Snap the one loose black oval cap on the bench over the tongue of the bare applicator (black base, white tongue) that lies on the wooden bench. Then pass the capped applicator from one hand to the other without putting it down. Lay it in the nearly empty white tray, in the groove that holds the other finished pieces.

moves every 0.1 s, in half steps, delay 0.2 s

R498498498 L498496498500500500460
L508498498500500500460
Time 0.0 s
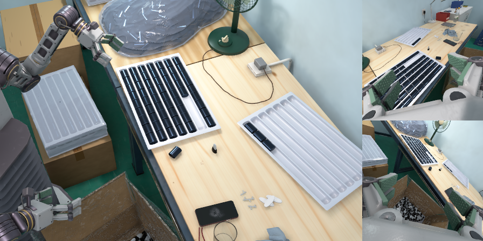C551 R411797411551551569586474456112e303829353 L436781563579551466472481406112e330832582

L524500497502498500460
L550504493503496497460
L578508491503494497473
L600512488503492497500
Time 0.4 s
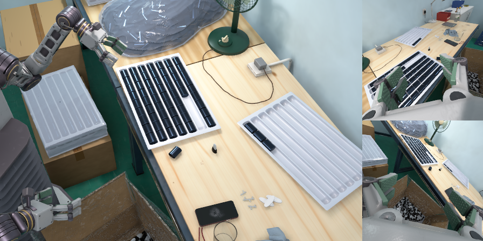C551 R410797411551551569586474456112e303829353 L440782562579552467473481406076e331831583

L614514487505492495500
L620516486507490494500
L622514486507490494500
L620514486505490495500
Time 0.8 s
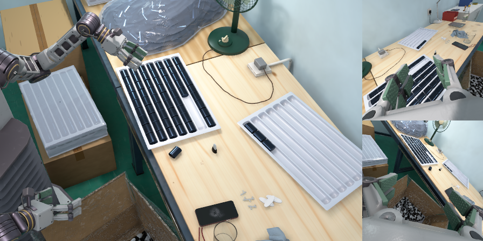C551 R411797411551551569586474456112e304829353 L463785560582551473477485404060e341826589

L620514486505490495500
L619516484505492495500
L619520484507492494500
L610520488505492495500
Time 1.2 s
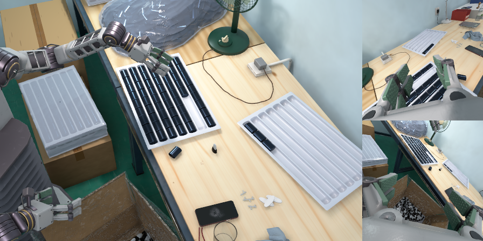C551 R411797411551551569586474456112e303829353 L489790557584550480484489402060e358817595

L594518490505492495500
L582516490503492495500
R496496499 L576516490503494495500
L575516488503496495500
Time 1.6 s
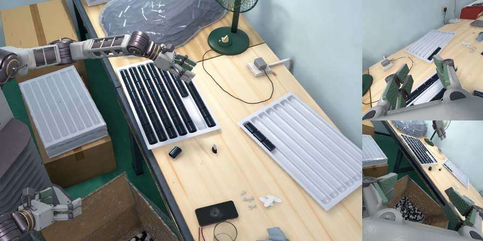C551 R411797411551551569586474456112e303829353 L512795554586549487489493401060e374807595

L573516488503496495500e557484471
L574516490503494495500e556484467
L576514492503494495500e559496452
L577516489503494497500
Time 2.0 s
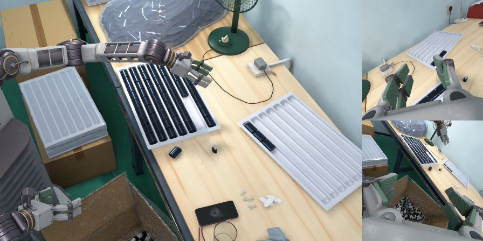C551 R411797411551551569586474456112e303829353 L528800552588547492493496400060e386804590

L581518486503494497500
L589520485505494495500
L579516485505494497500
L556510486503496497500
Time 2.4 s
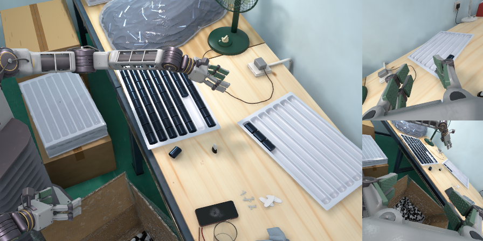C551 R411797411551551569586474456112e303829353 L549805550589545498498499400060e402803574

L531502491
hold
hold
hold
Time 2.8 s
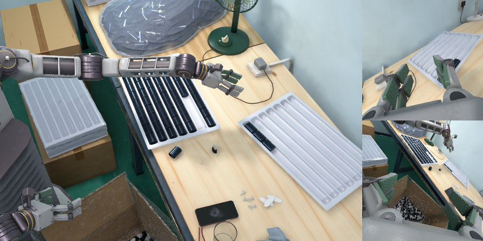C551 R411797411551551569586474456112e303829353 L557807549590544500500500400060e408802566

hold
hold
hold
L496492499
hold
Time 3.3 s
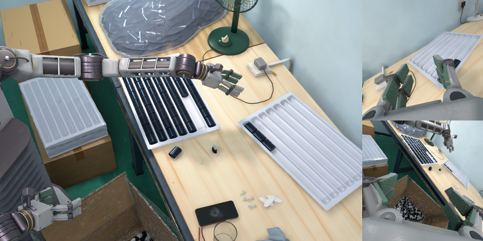C551 R411797411551551569586474456112e303829353 L557807549590544500500500400060e408802566

hold
hold
R498500498 L496498499
R498510498e502512502 L496506499e505512493
R498524498e504528501 L498522498e505526493
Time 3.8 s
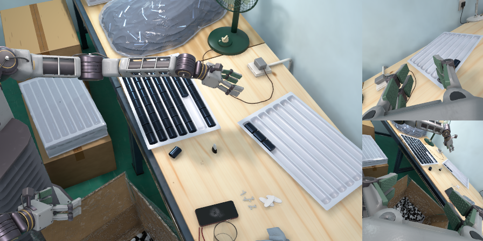C551 R411797411551551569586474456112e303829353 L557807549590544500500500400060e408801566

R498540498e502542502 L498538498e505540493
R498548498e498546500 L498546498e503544493
R498548500e498544500 L498544498e503544493
R496542501e500542500 L496540499e503542493
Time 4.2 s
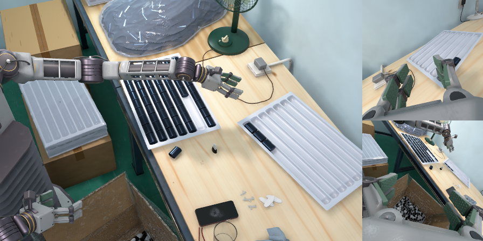C551 R411802411551551569586474456112e303834354 L557812549590544500500500400060e408807566

R496536499e504540501 L496534499e503540495
R498536498e504540501 L496534499e505538495
R498536498e506540501 L498534500e505538495
R498538498e504542499 L498536500e505540493
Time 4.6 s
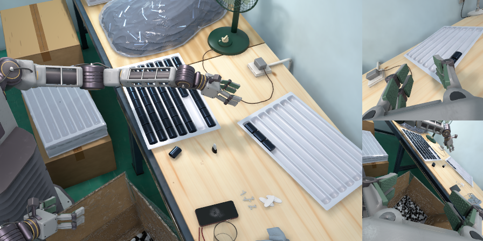C551 R410812411551551569586474456112e302843354 L557823549590544500500500400060e407816566

R498532498e508540498 L498532498e505540495
R498520498e512534497 L498518498e505532495
hold
hold
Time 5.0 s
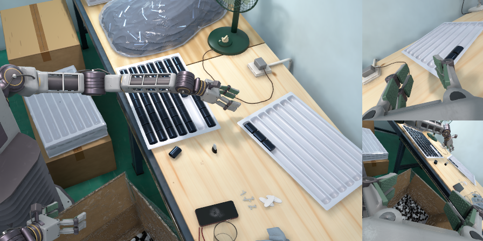C551 R411821411551551569586474456112e302852354 L557831549590544500500500400060e408825566

hold
L496498499
hold
L500500498
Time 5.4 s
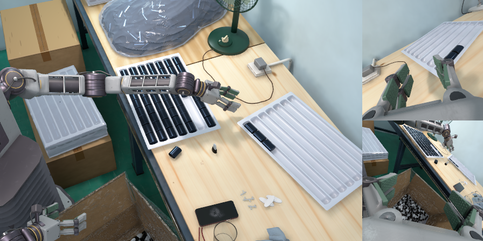C551 R410821411551551569586474456112e303854353 L557831549590544500500500400060e408826566

L506506499
L516514499
L528526498
L536534498
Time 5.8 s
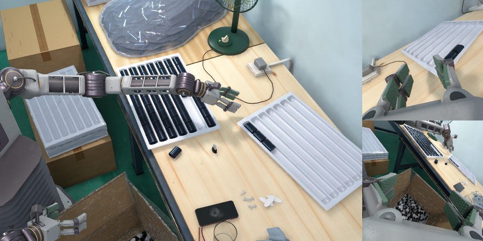C551 R410822411551551569586474456112e303854353 L558833549590544500500500400060e408826565

L541540499
L537538500
L526534498
L514526499
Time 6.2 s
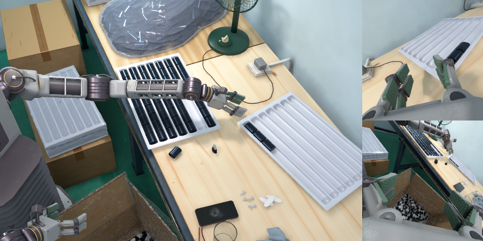C551 R411822411551551569586474456112e303854353 L566840549590544500500500400060e414823557

L502518502
L493510506
R498498500 L483506514500500502500
L473506526501502504500
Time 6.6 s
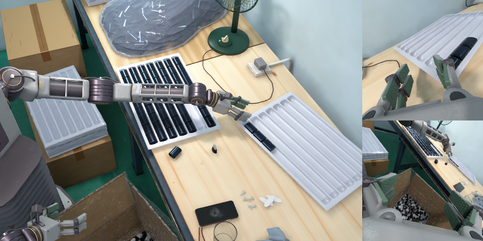C551 R411822411551551569586474456112e303854353 L570847549590544500500500400060e417820551

L465506536501502506500
L460506542501504506500
L456506544502504508500
L455506545502504508500
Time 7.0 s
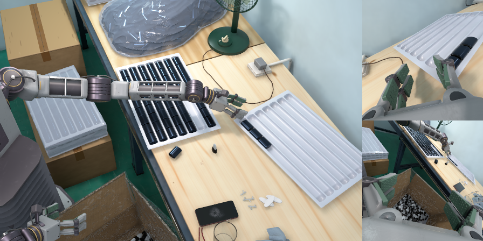C551 R410822411551551569586474456112e303854353 L566847554589545499499499400060e414823557

L455508545502504508500
L455508545501506506500
L455508547502506508500
L455508547504504507500
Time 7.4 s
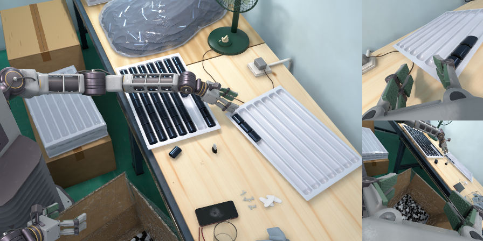C551 R410822411551551569586474456112e303854353 L557847563588548496496499400060e406826569

L455508545504504507500
L454508543504504507500
L458508542502504508500
L465508536
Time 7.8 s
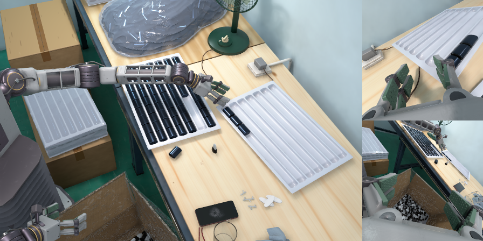C551 R410822411551551569586474456112e303854353 L549847572586551493493499400060e399825580

L475508524503502505500
L483508514
R498498498 L491508506503502503500
hold
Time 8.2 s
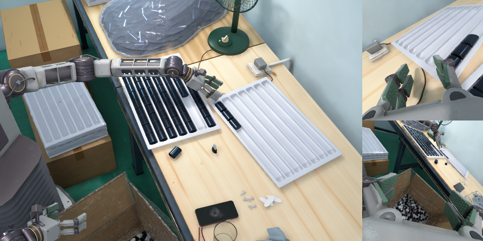C551 R410822411551551569586474456112e303854353 L542847579584553491491499400060e393823588

hold
L496502499
L496496501
L492478502e502500498
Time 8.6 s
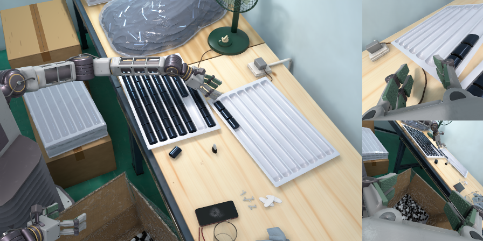C551 R410822411551551569586474456112e303854353 L541847580584554491490499401060e393823588

L489458498
L485438487502504500500
L482434473502510502500
L484442444503522503500
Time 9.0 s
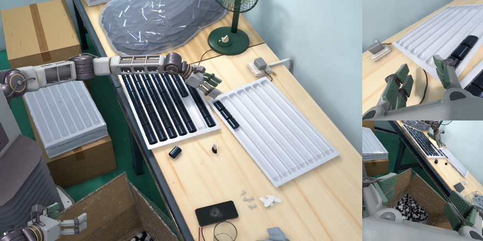C551 R411822411551551569586474456112e303854353 L540843580583555491490499401060e392822589

L487456415503532505500
L487472386504542507500
L490482369506550507500
L491492365506552507500
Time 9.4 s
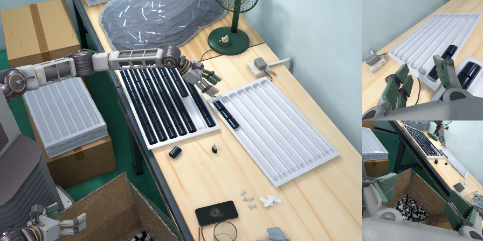C551 R410822411551551569586474456112e303854353 L537832569580557481476501403060e393819590

L490502363504552509500
L487514368504550509500e554510429
L488522370504550507500e554510421
L490526379506546507500
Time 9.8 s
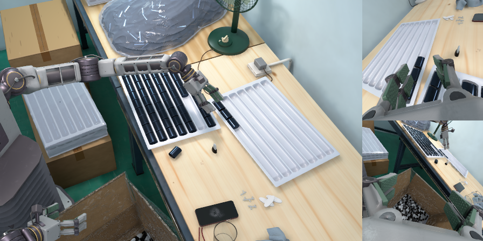C551 R411822411551551569586474456112e303854353 L536831542565563456442502418060e402819581

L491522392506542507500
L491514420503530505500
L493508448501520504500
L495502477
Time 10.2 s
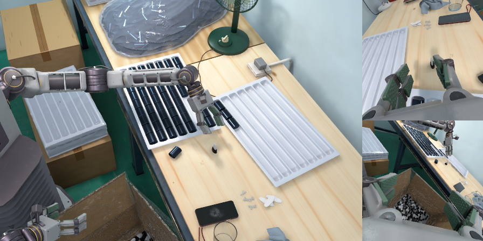C551 R411822411551551569586474456112e303854353 L534837516543567440418501442060e412820565

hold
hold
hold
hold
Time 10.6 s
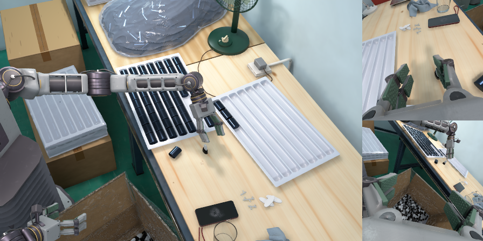C551 R410822411551551569586474456112e303854353 L533839509536568437413500450060e414819560

L495488503
L489478505500502500500
L470474504500504500500
L451478500500508500500
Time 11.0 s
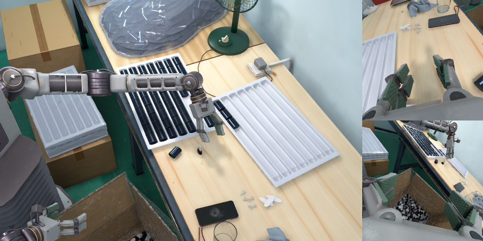C551 R410822411551551569586474456112e303854353 L533838509536568437414500450060e414819561

L442498496500510500500
L443514492500510500500
L457524491500508500500
L474520493500506500500
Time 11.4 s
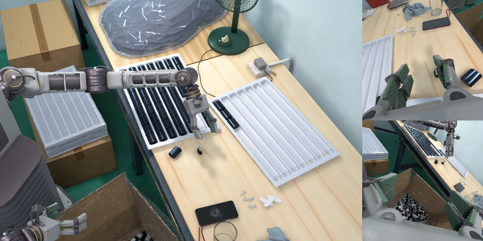C551 R410822411551551569586474456112e303854353 L525835510534568435411500454060e410821567

L489510494
hold
hold
L496496501
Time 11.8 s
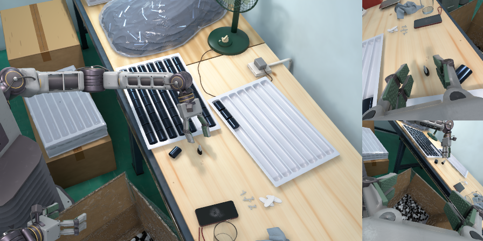C551 R410822411551551569586474456112e303854353 L519840508531569434409500458060e406824571

L496498499500500500482
L499506494
L501516487
L504528481
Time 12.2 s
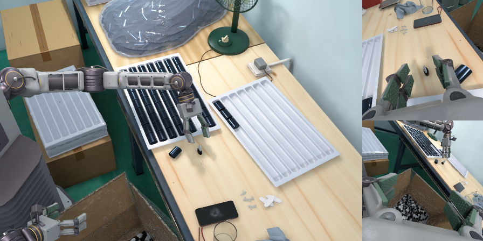C551 R410822411551551569586474456112e303854353 L519840508531569434409500458052e406824571

L505534474
L503530477
L502520483
L501510487e506510480
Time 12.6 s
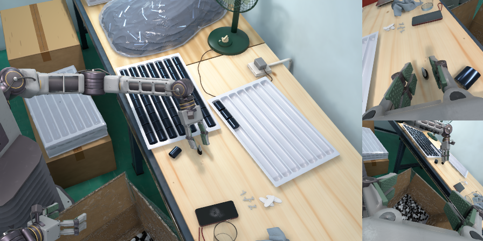C551 R410822411551551569586474456112e303854353 L520847504530569434409500458042e407826568

L502504491
L499500496
L498498498
hold
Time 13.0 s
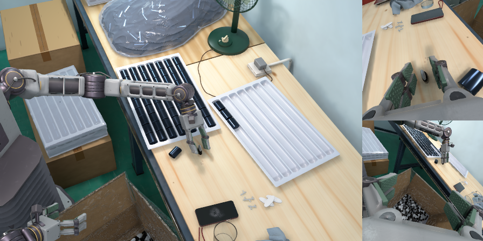C551 R410822411551551569586474456112e303854353 L521850502531569434409500458042e407828566

hold
L498496498500500500460
L498496498500500500460
L498496498500500498460
hold
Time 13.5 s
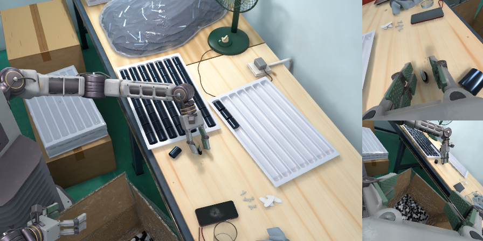C551 R410822411551551569586474456112e303854353 L521850502531569434409500458041e407828566

L498494500500500500500
hold
L498496498
hold
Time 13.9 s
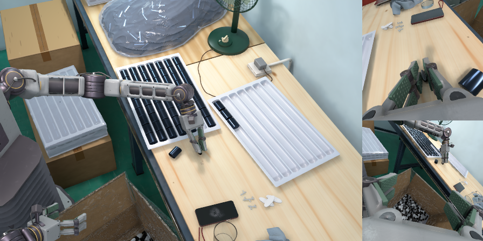C551 R410822411551551569586474456112e303854353 L521850502531568434409500458013e407828566

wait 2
L498484498
L495472497
L489456486500504500500
L481450467500510500500
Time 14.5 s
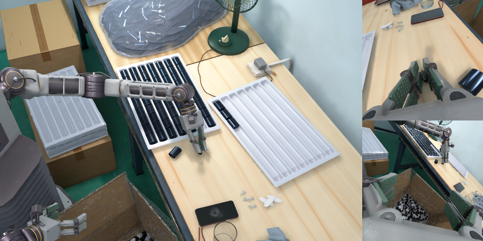C551 R410822411551551569586474456112e303854353 L521850502531568434409500458013e408828566

L469454441500518500500
L458466419500526500500
L450480402500530500500
L449492399500532500500
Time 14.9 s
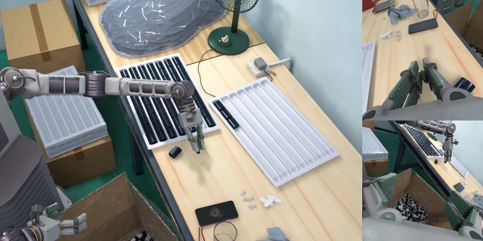C551 R410822411551551569586474456112e303854353 L518841495526568432407500464013e409825564

L454512410500528500500
L462526430500522500500e507518456
L475536458500514500500e499520469
L487540478
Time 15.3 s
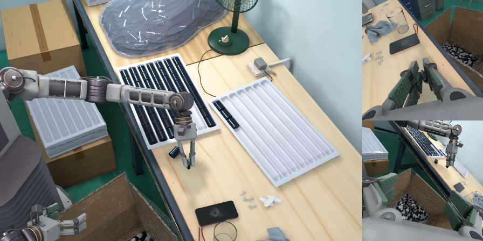C551 R410822411551551569586474456112e303854353 L508840475511569428401500485013e413826556

L494534493500502500500
L496524499
L498512500
L498504500
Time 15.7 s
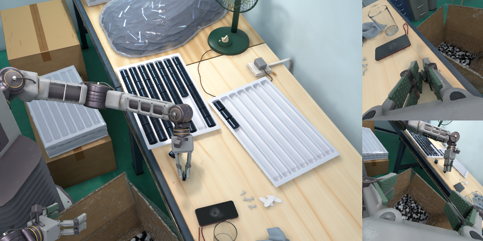C551 R410822411551551569586474456112e303854353 L504848469506569428400500492013e412830553

hold
hold
L498498500500500500534
hold
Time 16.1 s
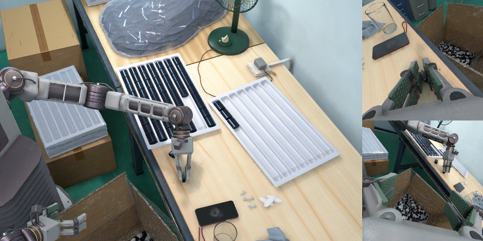C551 R410822411551551569586474456112e303854353 L504850469506569428400500492013e411830553

hold
hold
hold
hold
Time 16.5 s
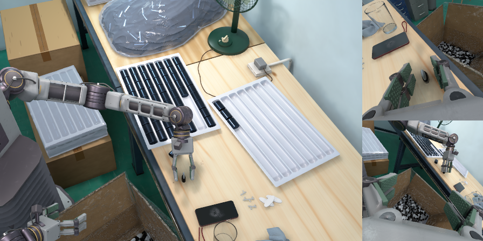C551 R410822411551551569586474456112e303854353 L504851469506569427400500492048e411830553

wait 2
L499484504500500500512
L498470511
L496450517500498500500
L495436522500496502500
L496434528503488512500
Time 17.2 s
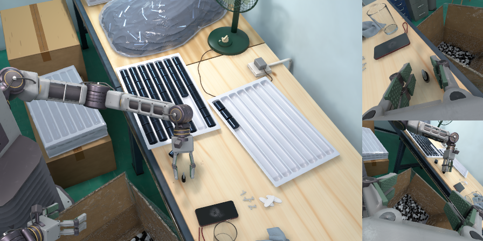C551 R410822411551551569586474456112e303854353 L504848470506569427400500492048e412829553

L496444529507480521500
L496458528509470531500
L495472526511460539500
L496480528512456545500
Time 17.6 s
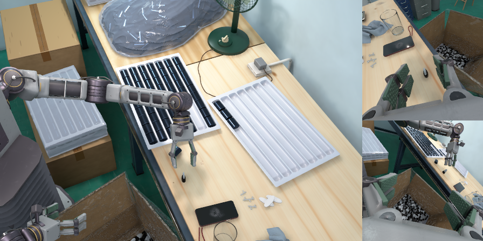C551 R410822411551551569586474456112e303854353 L504836476506571430402492483060e413825557

L496482528514454544500
L495482526514454544500
L493482526514452546500
L493482526514454546500e517478476
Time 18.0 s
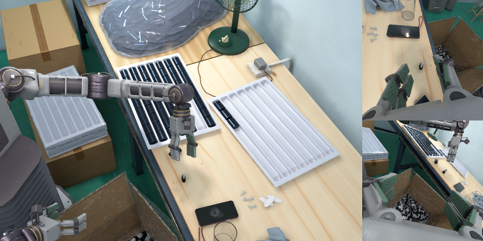C551 R410822411551551569586474456112e303854353 L504832481504578438418467453060e415819558

L493482526514454546500
L493486526512454545500
L496492528514454544500
L493502526514454546500
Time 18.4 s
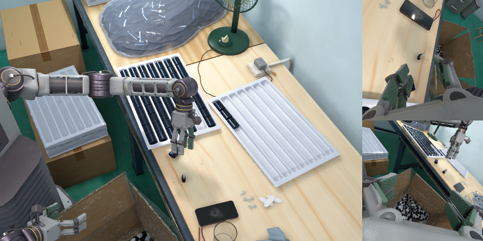C551 R410822411551551569586474456112e303854353 L503828487496584446454451426060e418815555

L493508524514452546500
L493514524514454546500e509474486
L493514526514454544500
L494514528514454544500
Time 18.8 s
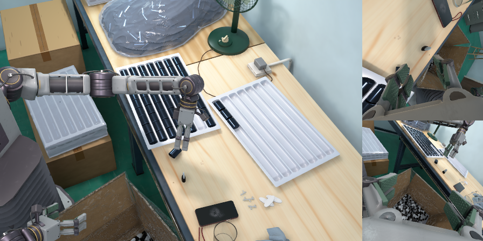C551 R410822411551551569586474456112e303854353 L502829493484586451499451413060e420811551

L493518526514454544500e509478484
L493516526514454546500e510472481
L493516526514454544500
L495514522513456540500
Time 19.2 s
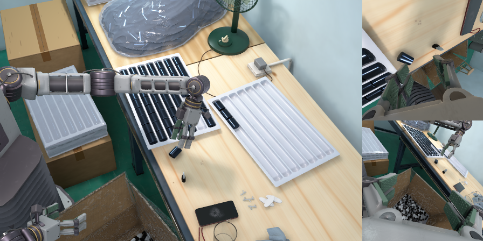C551 R410822411551551569586474456112e303854353 L502833498472583453543467416060e422806550

L494512520512462536500
L493506514508472527500
L494504510506482517500
L495500503502492508500
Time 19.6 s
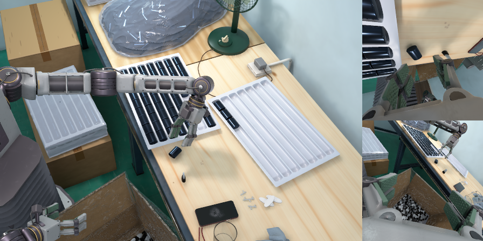C551 R410822411551551569586474456112e303854353 L501837503462578450574492433060e423803546

L496498499500498502500
L496496499
hold
hold
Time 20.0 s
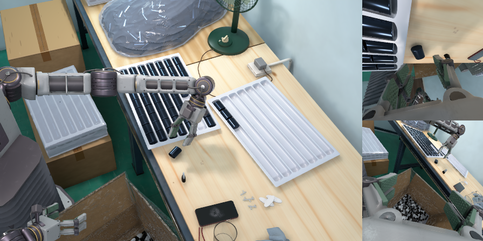C551 R410822411551551569586474456112e303854353 L501838505460575448579500439060e424803545

hold
hold
L494496499
hold
hold
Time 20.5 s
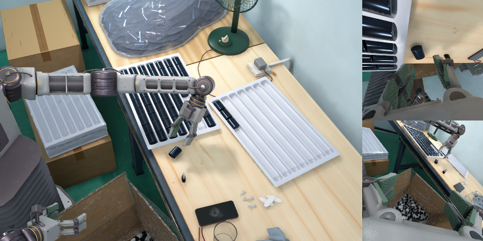C551 R410822411551551569586474456112e303854353 L501838505460576448579500439060e424802545

hold
L493506495500500500481
L488516492
L483528489
L483536487
